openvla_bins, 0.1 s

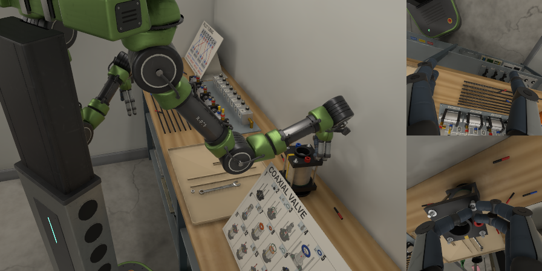R 412 75 1233, -1 84 54, -3 54 -84, 3, tips 0 -12 130, 12 11 131, -12 6 129. L -344 -138 1547, -1 83 55, -46 -49 74, 126, tips 0 75 145, 12 -74 147, -12 -74 147. Base. Camera 1780, 1 -83 -55

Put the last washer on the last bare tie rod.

128 129 129 128 128 128 1 128 128 128 128 128 128 128 128 128 128 128 128 128 128 128 255 128 128 128 128 128 128 128 128 128 128 128 128
